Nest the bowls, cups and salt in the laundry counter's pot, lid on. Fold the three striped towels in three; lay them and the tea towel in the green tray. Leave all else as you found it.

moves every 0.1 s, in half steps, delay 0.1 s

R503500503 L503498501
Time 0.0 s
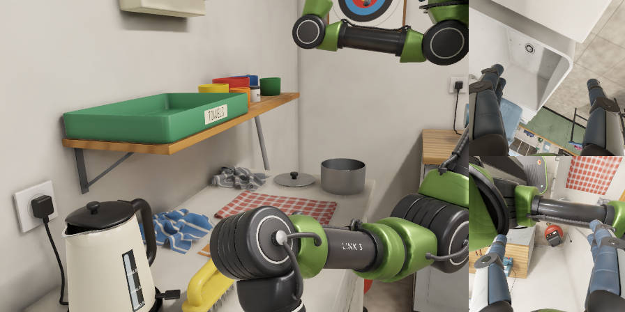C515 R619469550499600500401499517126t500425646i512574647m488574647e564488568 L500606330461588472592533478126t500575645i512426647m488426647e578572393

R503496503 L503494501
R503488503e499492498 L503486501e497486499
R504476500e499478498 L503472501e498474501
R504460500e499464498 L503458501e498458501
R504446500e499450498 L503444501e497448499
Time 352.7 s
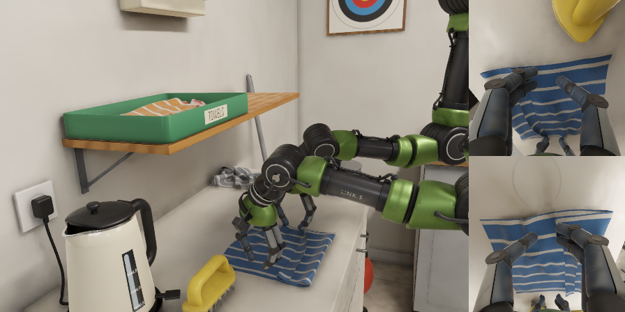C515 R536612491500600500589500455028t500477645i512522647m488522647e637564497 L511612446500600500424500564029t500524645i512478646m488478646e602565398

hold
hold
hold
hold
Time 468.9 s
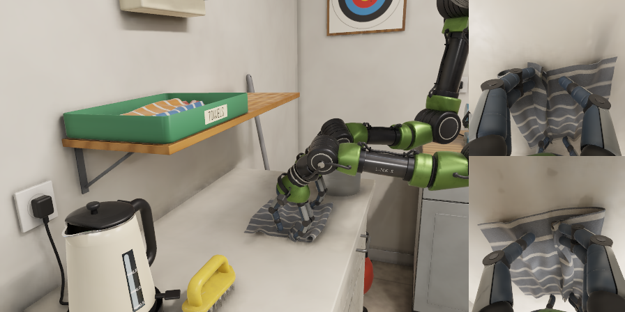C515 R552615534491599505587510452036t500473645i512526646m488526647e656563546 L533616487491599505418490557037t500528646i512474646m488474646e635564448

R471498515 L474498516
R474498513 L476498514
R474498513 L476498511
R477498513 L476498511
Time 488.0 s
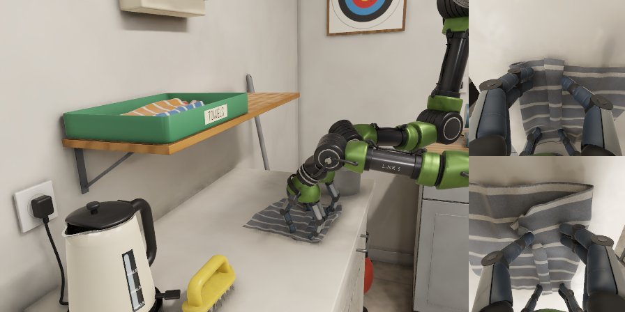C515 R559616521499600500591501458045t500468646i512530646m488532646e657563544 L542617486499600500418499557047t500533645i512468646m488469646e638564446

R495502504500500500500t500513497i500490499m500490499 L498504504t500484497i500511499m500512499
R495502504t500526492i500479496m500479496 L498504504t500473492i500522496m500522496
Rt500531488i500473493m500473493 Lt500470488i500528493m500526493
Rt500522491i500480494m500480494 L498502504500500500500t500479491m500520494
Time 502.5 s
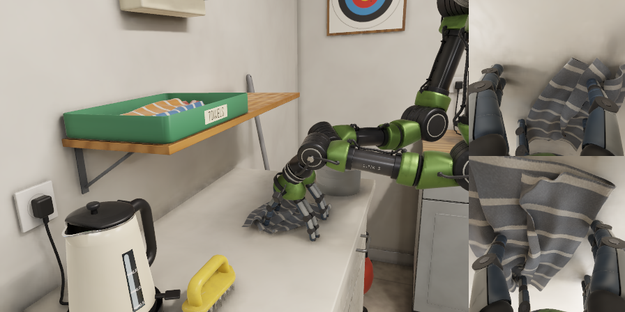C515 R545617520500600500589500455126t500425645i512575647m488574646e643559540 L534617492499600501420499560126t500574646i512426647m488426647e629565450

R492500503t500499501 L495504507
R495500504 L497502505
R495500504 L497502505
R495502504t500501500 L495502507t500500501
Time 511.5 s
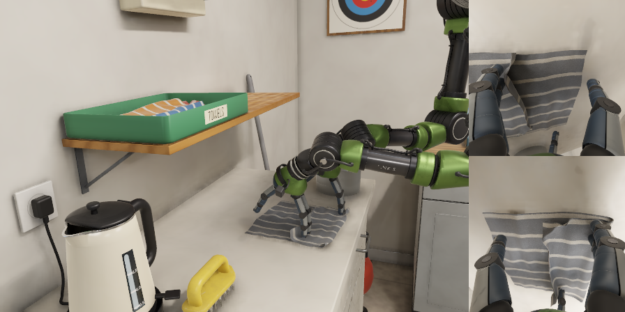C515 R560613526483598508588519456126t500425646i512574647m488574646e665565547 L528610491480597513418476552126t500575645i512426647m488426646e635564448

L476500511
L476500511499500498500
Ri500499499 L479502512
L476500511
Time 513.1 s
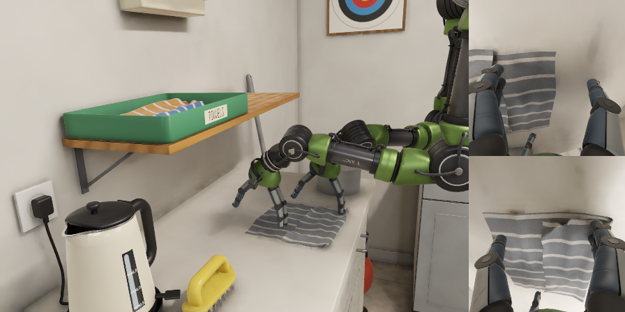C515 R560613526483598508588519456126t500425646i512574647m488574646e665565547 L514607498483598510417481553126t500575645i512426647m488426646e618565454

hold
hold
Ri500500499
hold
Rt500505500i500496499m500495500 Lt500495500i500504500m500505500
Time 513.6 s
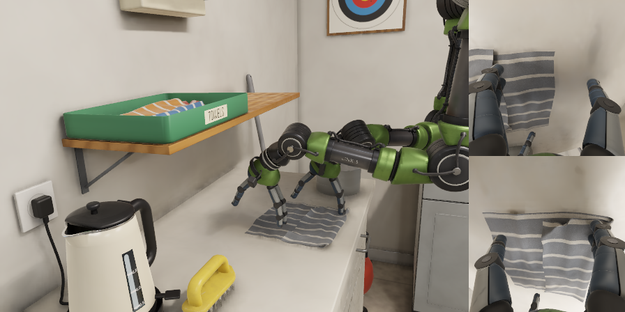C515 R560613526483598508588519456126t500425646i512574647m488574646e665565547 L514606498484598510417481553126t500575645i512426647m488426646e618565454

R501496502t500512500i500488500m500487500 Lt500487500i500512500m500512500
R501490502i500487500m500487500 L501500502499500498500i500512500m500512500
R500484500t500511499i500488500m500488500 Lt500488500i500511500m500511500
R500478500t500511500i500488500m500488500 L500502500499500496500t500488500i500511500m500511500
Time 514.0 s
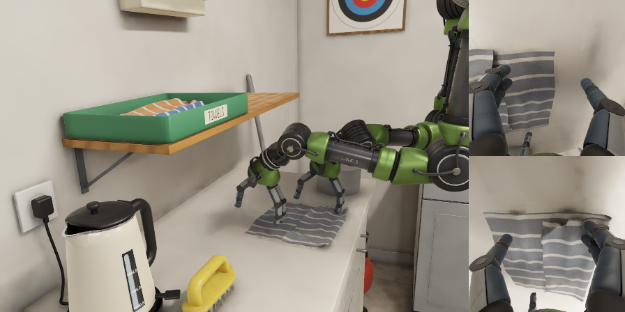C515 R560612526483598509588519456109t500436646i512562647m488562647e665565547 L514607498484598510417481553108t500563646i512438647m488437647e618565454

R500476500t500511500i500488500m500488500 L502502499t500488500i500511500m500512500
R498474501t500512500i500488500m500488500 L502502499499498496500t500488500i500511500m500511500
R497476502t500511500i500488500m500488500 L502502499t500489500i500511500m500511500
R494480505499500498500t500511500i500488500m500488500 L502502499498498497500t500488500i500511500m500512500
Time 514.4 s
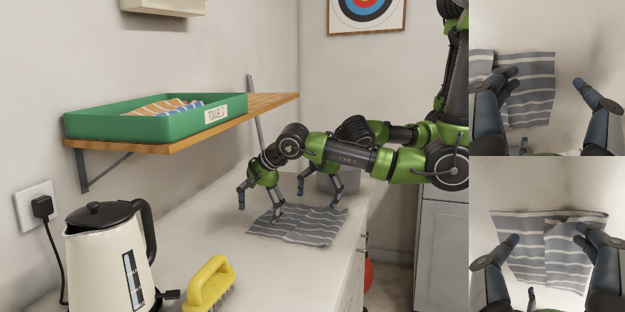C515 R560608526483598509588519456080t500450646i512547646m488547647e664565547 L513607498486599509417483553079t500548646i512451647m488451647e617565454

R489488509498500497500t500512500i500488500m500488500 L502502499t500488500i500512500m500512500
R486494511499500496500t500512500i500488500m500488500 L502502499498500497500t500488500i500512500m500512500
R484498512499500496500t500512500i500488500m500488500 L502502499t500488500i500512500m500512500
R484500512498500494500t500512500i500488500m500488500 L502502499498500497500t500488500i500512500m500512500
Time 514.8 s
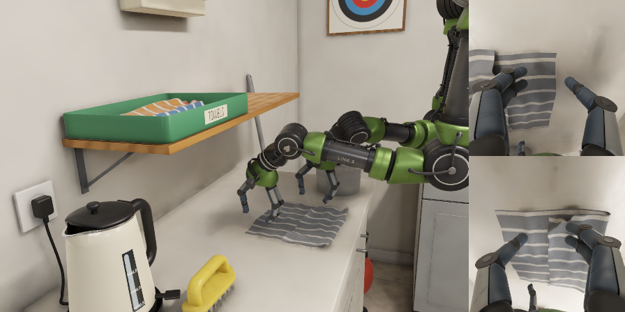C515 R557607528485599508588517456052t500464646i512534647m488533647e662564546 L513608498488599508416485553052t500534646i512465647m488465647e616565454

R484502512t500512500i500488500m500489500 L502502499498500497500t500489500i500512500m500512500
R484502512496498495500t500504499i500497499m500497499 L502502499498500497500t500494500i500506500m500505500
R484504512t500514496i500490498m500490498 Lt500496500i500506500m500506500
R483502514498498497500t500503500i500499500m500498500 L502502499498500497500t500496499i500503499m500503499
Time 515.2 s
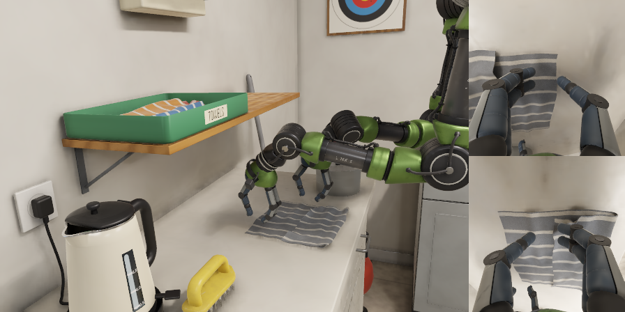C515 R555608530487599506589514456033t500474645i512524646m488524646e659564546 L513608498489599507416487553032t500524646i512475647m488475647e615564455

R483502511499500496500t500513497i500490498m500491498 Lt500491497i500507498m500507498
R483502511498500494500t500498502i500501501m500501501 L502502499498500497500t500499500i500502500m500502500
R484504512498500494500i500501501 L502502499498500497500t500502501
R483504514 L502502499498500497500
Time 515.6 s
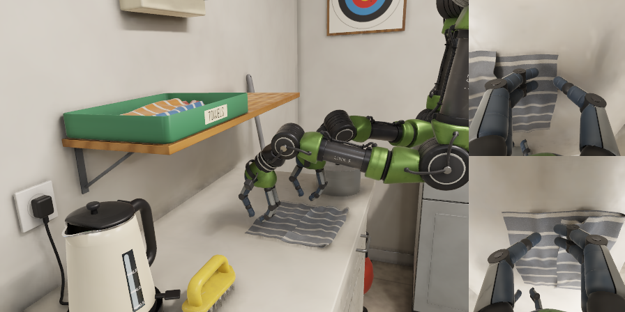C515 R552608532490599505589511456023t500480645i512520646m488520646e656563546 L513609497491599506416489553025t500521645i512479646m488479646e614564455

R484502512498498497500 L502502499498500497500
R484504512499498496500 Lt500501500
R484502512498498494500 L502500499498500497500
R483502511 L502502499
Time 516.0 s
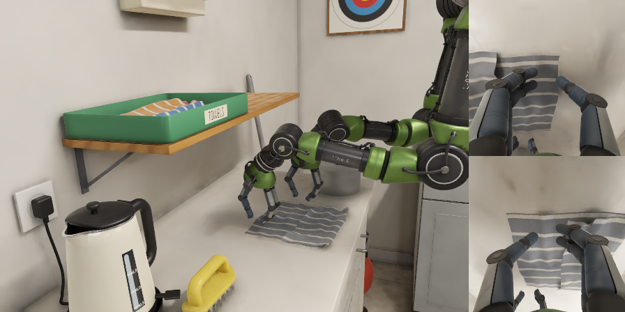C515 R549609534492600504590509457027t500477646i512522647m488521646e653563545 L513609497492600504416491553028t500523646i512478647m488478647e613564455

R484502512496500495500 L500502500499500496500
R484502512498500497500 L500502500499498496500
R483502514498500497500 L502502499
R483502514499500496500 L502502499498500497500
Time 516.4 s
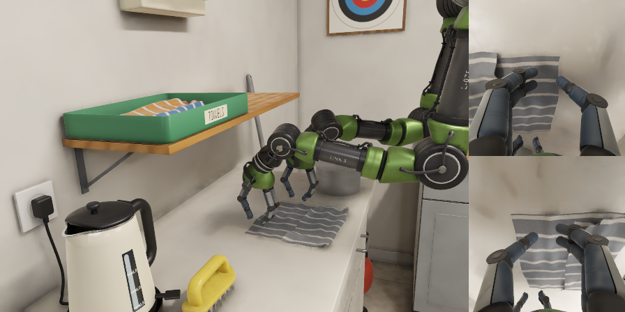C515 R547610535495600502590506457027t500477646i512522647m488521646e650562545 L513610497494600504415493553028t500523646i512478647m488478647e612564456

R483502514498500494500 L502502499498500497500
R484504512 L502502499498500497500
R483502511496498495500 L502502499
R483504511 L502502499498500497500
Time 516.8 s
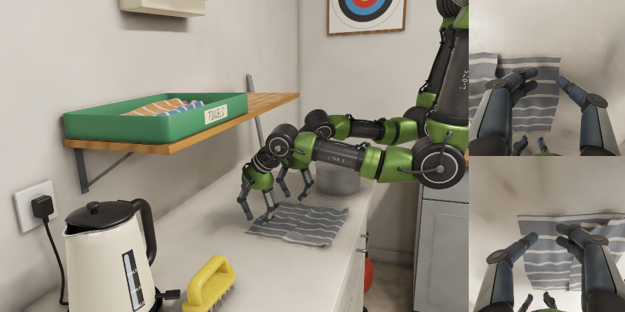C515 R543610538498600501590503457027t500477646i512522647m488521646e646561545 L513611497496600502415496553028t500523646i512478647m488478647e611564456

R483502511498498497500
R484502512499500496500 L502500499498500497500
R484502512499500496500 L502502499
R484502512498500494500 L502502499498500497500
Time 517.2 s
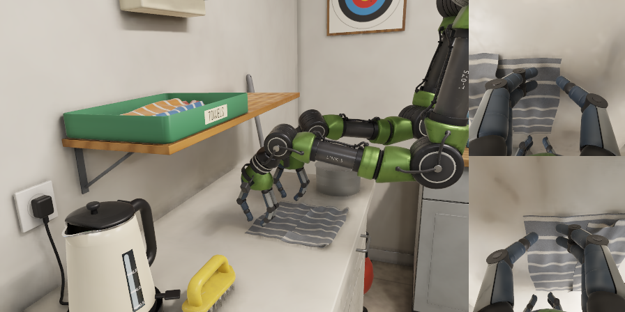C515 R541611539500600500591500458027t500477646i512522647m488521646e643560546 L513611496498600501415497553028t500523646i512478647m488478647e610564457

R486502511 L502502499
R489502509 L502502499498498497500
L502502499498498497500
L502502499499500496500
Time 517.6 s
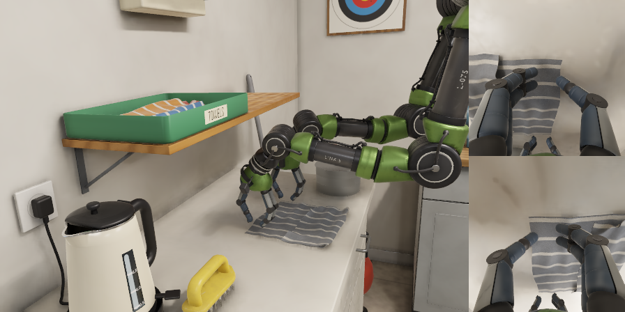C515 R538612541502600499591498458027t500477646i512522647m488521646e640559546 L513612496499600500415499552028t500523646i512478647m488478647e609564457

L502502499499500496500
hold
L502500499498500497500
hold
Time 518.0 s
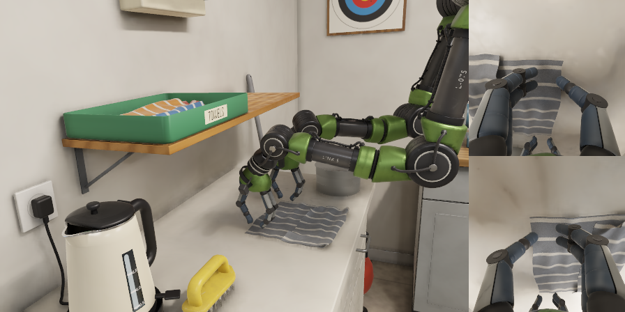C515 R538612541502600499591498458027t500477646i512522647m488521646e639559546 L513612496501600500415501552028t500523646i512478647m488478647e608563457

hold
hold
R501502502 L501504502
R502508503 L500510500
R502516503 L502516499
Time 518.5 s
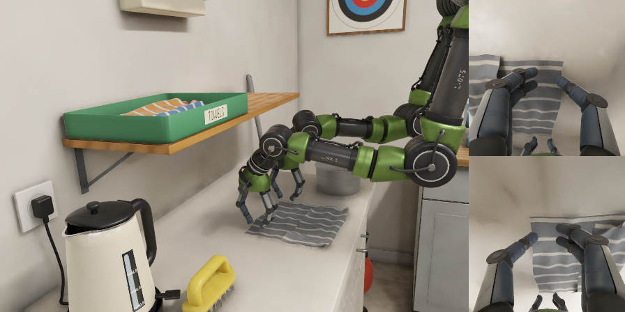C515 R538612541502600499591498458027t500477646i512522647m488521646e639559546 L513613496502600499415503552028t500523646i512478647m488478647e607563458

R502522503 L500520497
R502522503 L502522499
R502520503 L502520499
R501514502 L502516499
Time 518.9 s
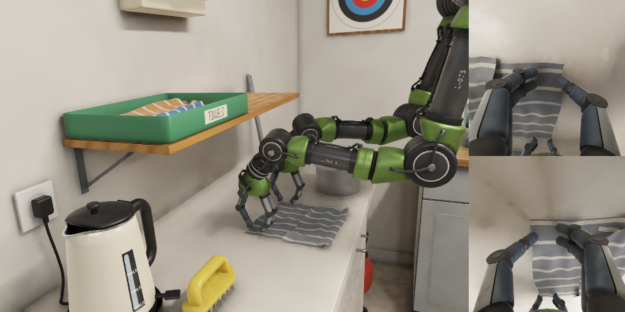C515 R538615541502600499591498458027t500477646i512522647m488521646e639559546 L512616496502600499415503552028t500523646i512478647m488478647e607563457

R503510500
L503506500
R503504500t500499500
hold
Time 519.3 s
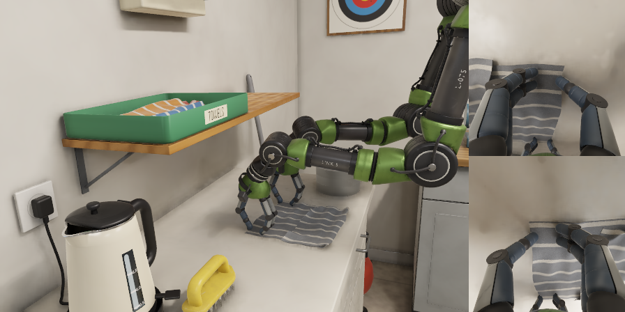C515 R538616542501600499591498458027t500478645i512522647m488521646e639559546 L512617496502600499415502552027t500522645i512478647m488478647e607563457

hold
R503504500499500498500t500504500i500495500m500495500 Lt500496501i500505500m500505500
hold
Ri500495500 Li500505500m500505500
R503502500499500496500t500504500i500495500m500495500 L504506499498500497500t500495500i500506500m500505500
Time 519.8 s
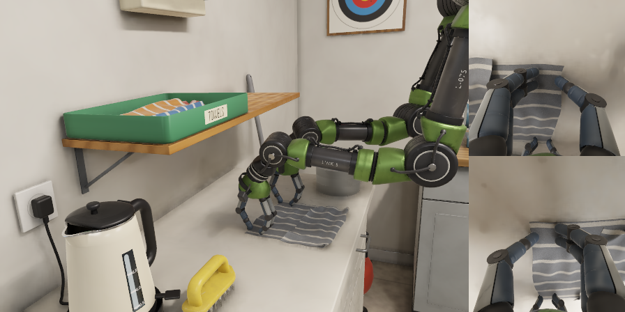C515 R538616542501600499591498458020t500481645i512519647m488518646e639559546 L512617496501600499415502552021t500519646i512481647m488482647e607563457

Rt500504500i500495500m500495500 Lt500495500i500506500m500505500
Ri500495500 L506506498496500495500t500495500i500506500m500505500
Rt500504501i500495500m500495500 Lt500495500i500506500m500505500
Ri500495500m500495500 Lt500495500i500506500m500505500
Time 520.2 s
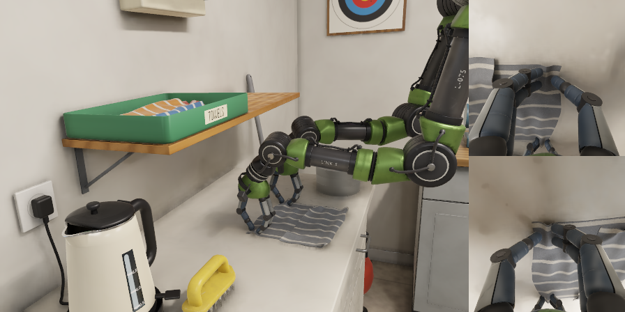C515 R538616542503600499591497458012t500484645i512514647m488514646e638558546 L512617496502600498415502552011t500515645i512487647m488486647e607563458

Rt500504501i500495500m500495500 Li500506500m500505500
R504504499t500505500i500495500m500495500 L504506499t500496501i500506500m500506500
Rt500505500i500494500m500495500 Lt500496501i500506500m500506500
Rt500505500i500494500m500495500 Lt500495500i500506500m500506500
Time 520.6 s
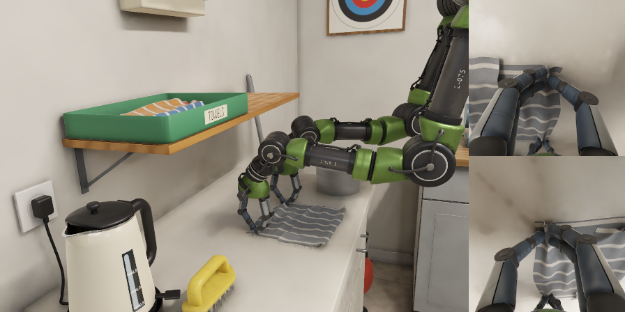C515 R538616542503600499591497458003t500488646i512509647m488508647e638558546 L512617496503600498415504552001t500510645i512493647m488492647e607563458

Rt500505500i500494500m500495500 Lt500499500i500506500m500506500
Rt500501500i500493500m500494500 Lt500493497i500506497m500506497
Rt500507497i500494497m500494497 Lt500482491i500515493m500514493
Rt500518491i500485493m500485493 Lt500472483i500522487m500521487
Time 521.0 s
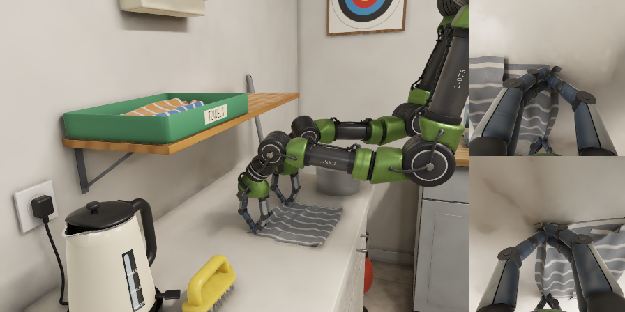C515 R538616542503600499591497458000t500490647i512506648m488506648e638558546 L512617496503600498415504552000t500510646i512496648m488496648e606563458

Rt500529483i500478487m500478487 Lt500470481i500524486m500523487
R503504500499500498500t500531481i500475486m500475486
Lt500471482
hold
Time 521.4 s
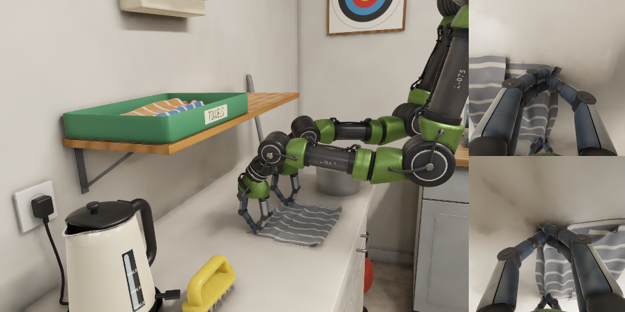C515 R538616542503600499591497458000t500491646i512504647m488505647e638558546 L512617496503600497415504552000t500507645i512496647m488497646e606563458

hold
R507500499500500500500 L506502498501500502500
R509496498501500502500 L510498497
R515492496502500506500 L513492494502500503500
R518484494 L518486494504500505500
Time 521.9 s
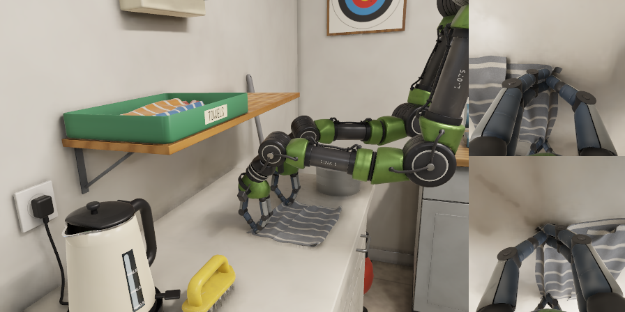C515 R538616541503600499591497458000t500492645i512504647m488505647e639559546 L512617495502600498415503552000t500507645i512496647m488498646e608563457

R521480494502500506500 L521480491504500505500
R524474491 L523476490
R525474490 L524474489
R525474490 L526472487
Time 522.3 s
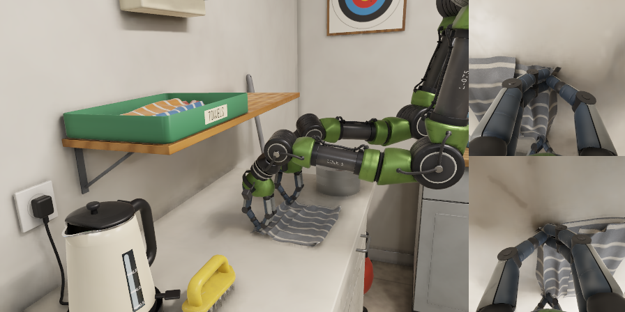C515 R541614540500600500591500458000t500492645i512504647m488504647e642560546 L515615494500600500415501552000t500507645i512496647m488498646e611564456

R528474488 L530474486
R530474486 L532472485
R533472484 L533472484
R536474484 L535474483
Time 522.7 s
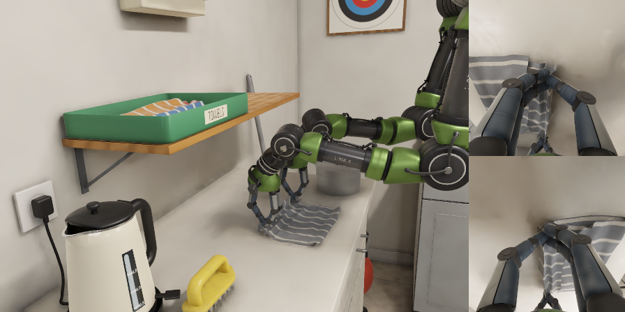C515 R545609538500600500591500458000t500492645i512504647m488504647e647561546 L519610492500600500415500552000t500507645i512496647m488498646e616565454

R538476483 L536476481
R539478482 L539478482500500500500
R541482480 L541480480
R542484482 L541484480
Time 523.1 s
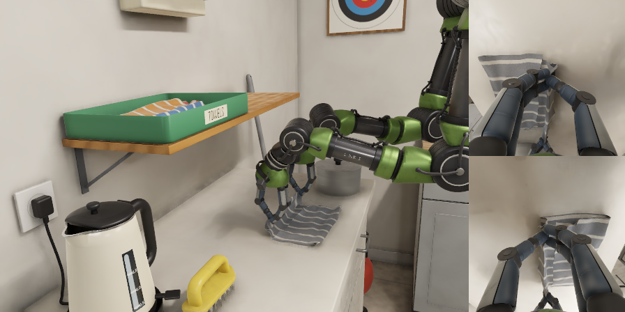C515 R551606535500600500591500458000t500492645i512504647m488504647e651562546 L525606489500600500415500552000t500507645i512496647m488498646e621565452

R542488482 L542488479
R543492481 L542492479
R541498480 L541498480
R541504480 L541504480
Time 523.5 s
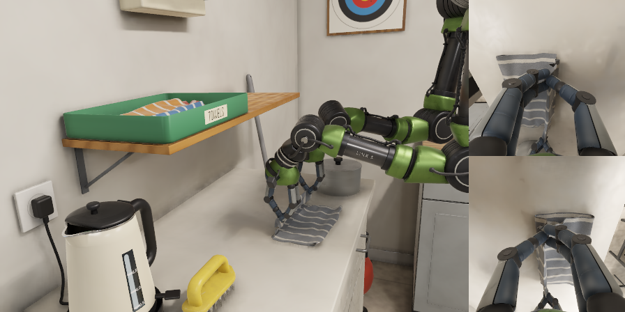C515 R557604532500600500591500458000t500492645i512504647m488504647e656563546 L531605486500600500415500552000t500507645i512496647m488498646e628565450

R539510482 L538510480
R538514483 L536514481
R532518485 L532518485
R528522488 L528522488
